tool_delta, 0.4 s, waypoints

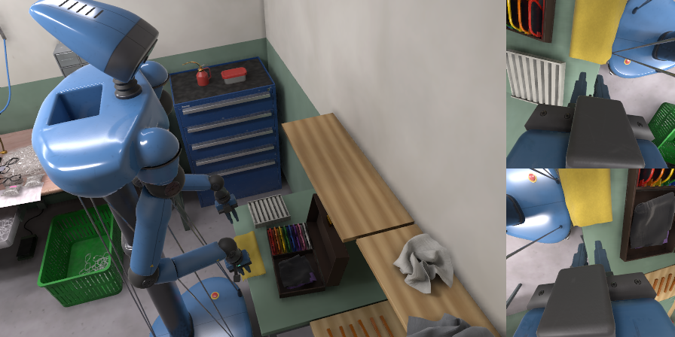R -161 1357 913, 20 96 19, 94 -24 24, 18. L -220 1358 1199, 25 96 -15, -95 21 -24, 18. Base. Camera 1463, -6 66 75, 100 9 0

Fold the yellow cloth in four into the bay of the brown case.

R513513503505504483511 L513505503502499484513 B500500500
